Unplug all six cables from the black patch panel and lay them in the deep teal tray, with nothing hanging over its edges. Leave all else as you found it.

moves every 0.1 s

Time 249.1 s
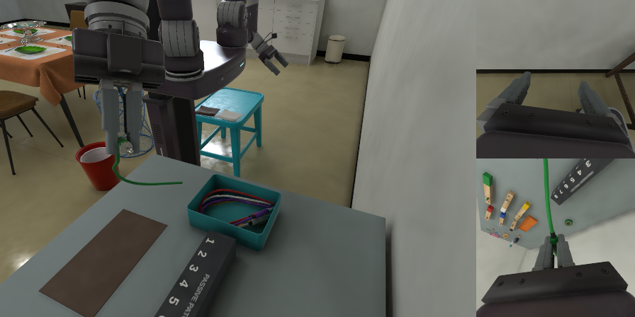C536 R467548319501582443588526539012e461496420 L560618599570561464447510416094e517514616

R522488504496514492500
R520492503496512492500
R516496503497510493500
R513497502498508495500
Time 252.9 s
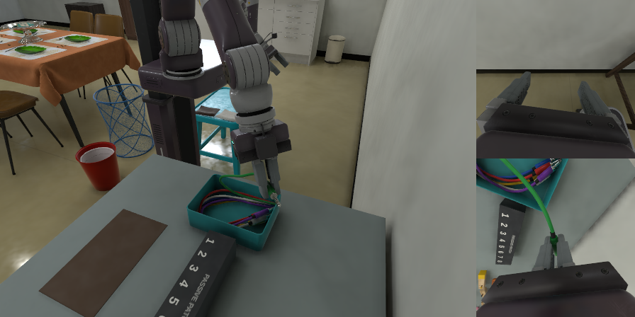C536 R517593348522594474595486528012e480506418 L560618599570561464447510416094e516514615

R513505512496480498500
R511506511497480498500
R509505511497481498500
R507505510497481498500
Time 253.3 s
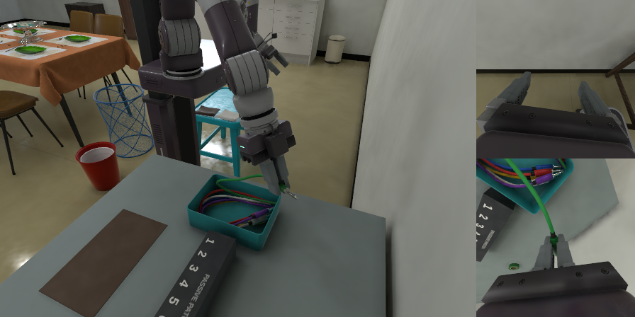C536 R523596353531592476583486555012e480507420 L560618599570561464447510416094e516514615

R506506510497480497500
R505506510497480497500
R503506511497480497500
R502506511497480498500
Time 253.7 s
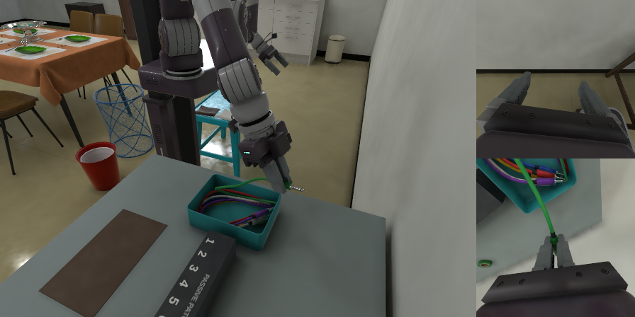C536 R525598357540590483563487577012e478510420 L560618599570561464447510416094e516514615

R501507511498480498500
R500507511498481498500
R497508511498481498500
R496508510499480498500
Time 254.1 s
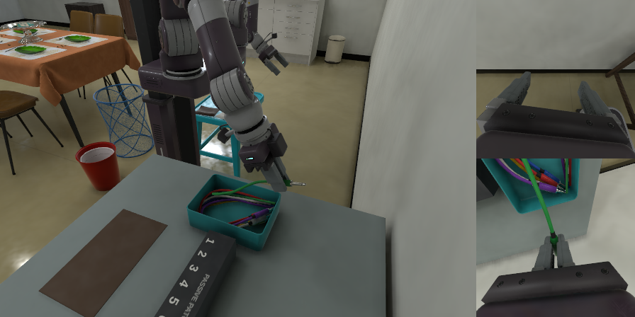C536 R525601362546588492538489592012e477513420 L560618599570561464447510416094e516514615

R494509510499480499500
R492510510499480499500
R491511510499480500500
R490511509499480500500
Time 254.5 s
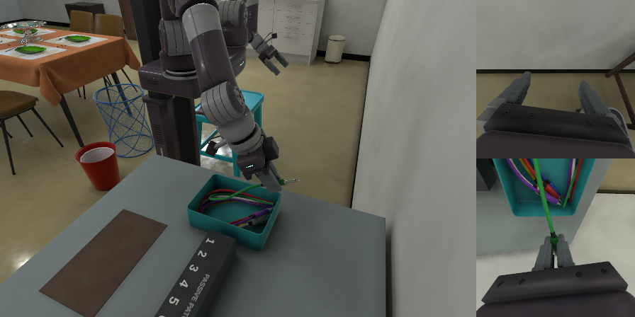C536 R522606366548588504509490599012e476517417 L560618599570561464447510416094e516514615

R490512508499481501500
R491513508499481501500
R491515507498480502500
R492516506497480503500
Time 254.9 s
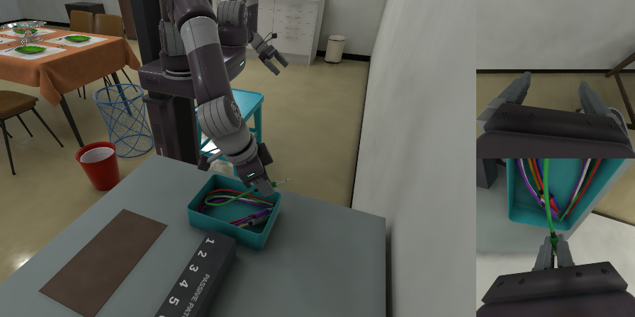C536 R518612369543589516481492598012e476521414 L560618599570561464447510416094e516514615

R493517505496481504500
R493518504496482505500
R494520502495482506500
R495521501494482506500
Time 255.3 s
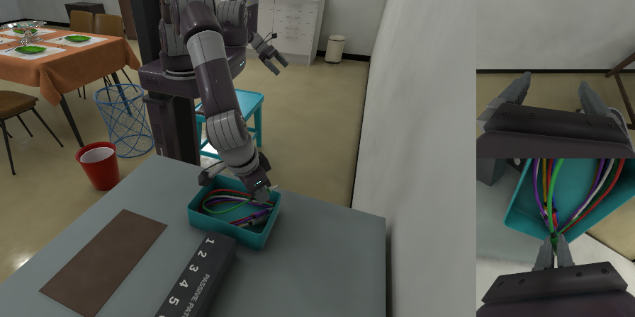C536 R515620371532592521455495589012e478526411 L560618599570561464447510416094e516514615

R497521499492484506500
R498521497492486506500
R500519496492488506500
R501516496492491505500
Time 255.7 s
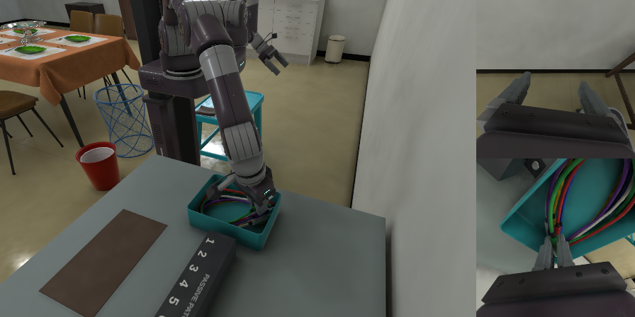C536 R515629370519597517437499578012e482531410 L560618599570561464447510416094e516514615

R501512497494494504500
R500510499496495503500
R500506499
hold
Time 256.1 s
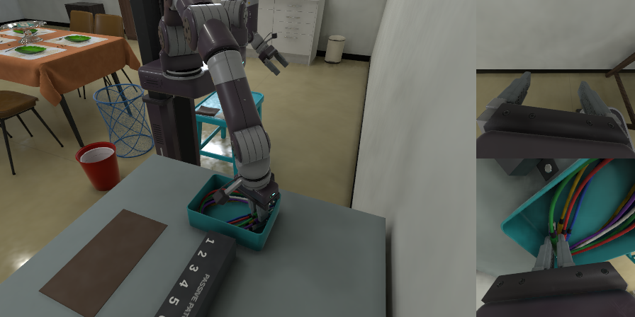C536 R515632369514598511431501573012e484533411 L560618599570561464447510416094e516514615

hold
hold
R499500500500500500512
hold
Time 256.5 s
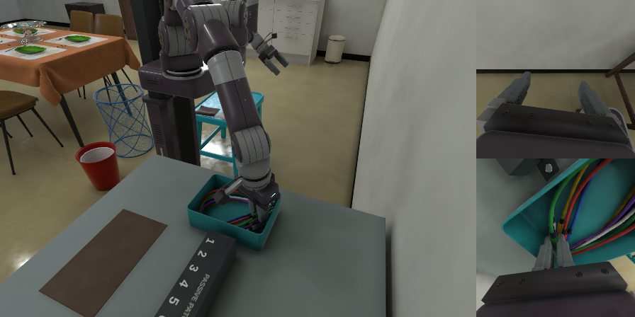C536 R515632369514598511431501573024e484533411 L560618599570561464447510416094e516514615

hold
hold
R499495500
R498485499e499485500 Le500500499
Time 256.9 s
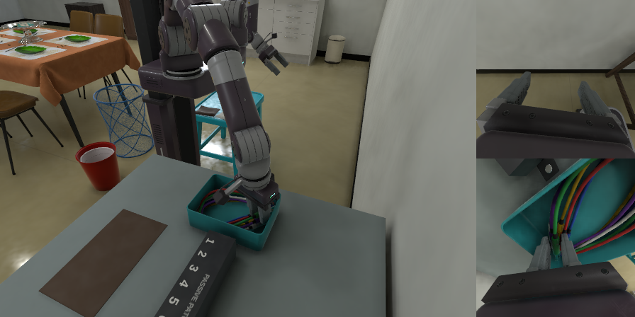C536 R515632369514598511431501573024e484533411 L560618599570561464447510416094e516514615

R495472498497501499500
R494460498493502499500
R492457502488503498540
R492460506485504498540
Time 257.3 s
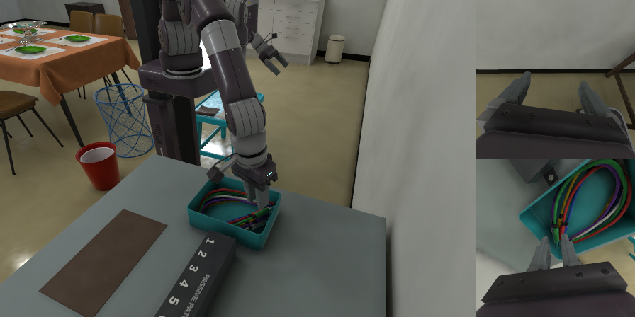C536 R513618368516599500433510574024e481519418 L560618599570561464447510416094e516514615

R489462513483505497540
R486461521483505497540
R484462525485504498540
R484466524488503498540
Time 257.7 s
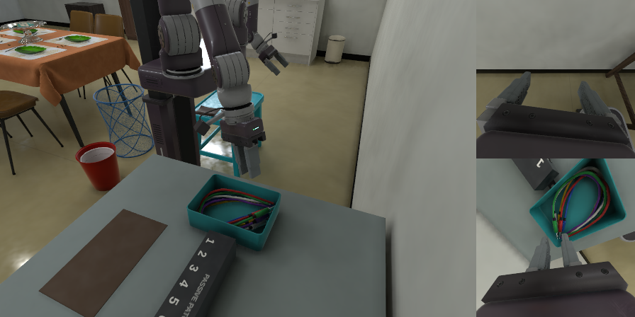C536 R508601376519595475439531573039e473503438 L560618599570561464447510416094e516514615

R487473520491503499540
R491480515494502499529
R495488509497501500500
hold
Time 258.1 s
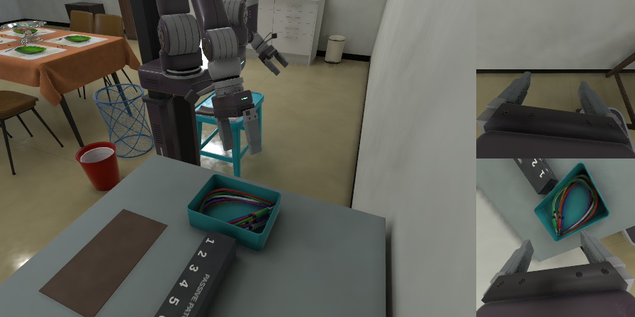C536 R503592383520591464442540571093e469491446 L560618599570561464447510416094e516514615

hold
hold
hold
R499500500
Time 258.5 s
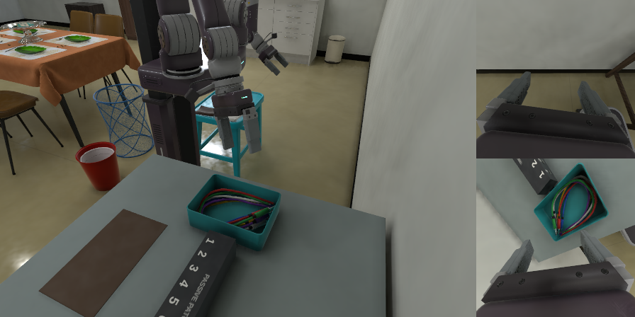C536 R503592383519592465442540571093e470490446 L560618599570561464447510416094e516514615

hold
hold
R500500499
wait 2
R500500498
hold
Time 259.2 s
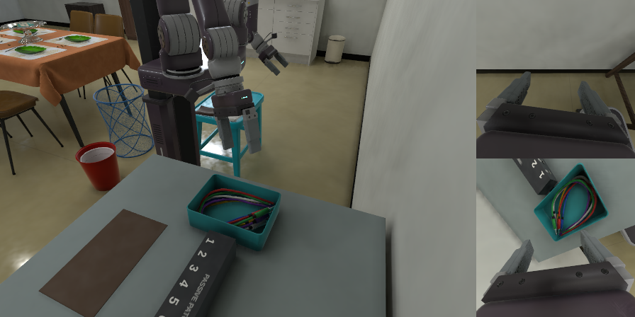C536 R503592383519592465442540571093e470490446 L560618599570561464447510416094e516514615

hold
hold
hold
hold
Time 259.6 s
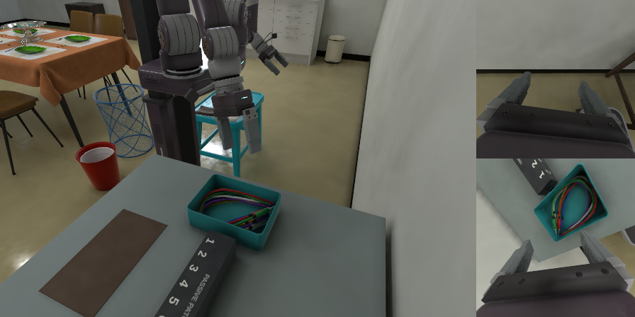C536 R503592383519592465442540571093e470490446 L560618599570561464447510416094e516514615

hold
hold
hold
hold
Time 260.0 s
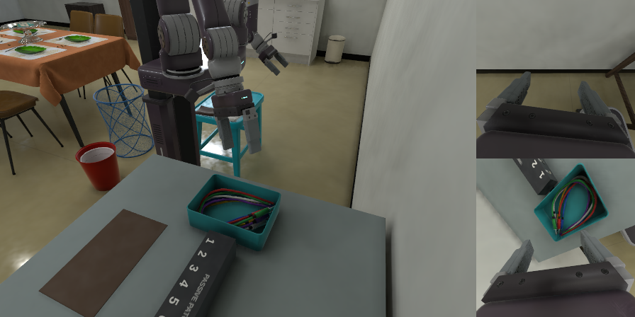C536 R503592383519592465442540571093e470490446 L560618599570561464447510416094e516514615

done
